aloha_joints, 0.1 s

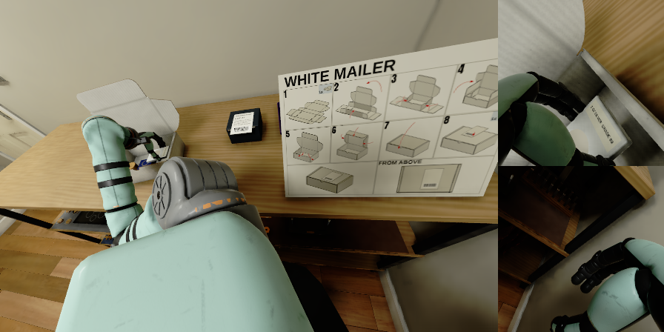R joints 11 64 -11 144 82 -81 35, 348 -210 807, -5 0 -100, 71 71 -3, 37, tips 13 14 105, 18 64 106, 4 64 105. L joints -37 14 106 117 101 -118 41, -89 627 912, 1 0 -100, -27 -96 0, 52, tips 13 -7 105, 17 -72 105, 3 -72 106. Torso joints 166. Base. Head 69 46. Camera 134 75 1276, 8 65 -76, 91 -36 -21
[-0.646, 0.247, 1.850, 2.042, 1.760, -2.060, 0.714, 0.65, 0.013, -0.007, 0.105, 0.017, -0.072, 0.105, 0.003, -0.072, 0.106, 0.195, 1.124, -0.191, 2.512, 1.431, -1.416, 0.617, 0.46, 0.013, 0.014, 0.105, 0.018, 0.064, 0.106, 0.004, 0.064, 0.105, 0.166, 0.000, 0.000, 0.000, 1.200, 0.801]

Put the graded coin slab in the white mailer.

[-0.547, 0.201, 1.844, 2.041, 1.654, -2.049, 0.633, 0.47, 0.015, -0.035, 0.099, 0.017, -0.053, 0.103, 0.003, -0.062, 0.104, 0.195, 1.124, -0.190, 2.512, 1.432, -1.416, 0.617, 0.46, 0.013, 0.015, 0.105, 0.018, 0.064, 0.105, 0.004, 0.064, 0.105, 0.166, 0.000, 0.000, 0.000, 1.199, 0.801]
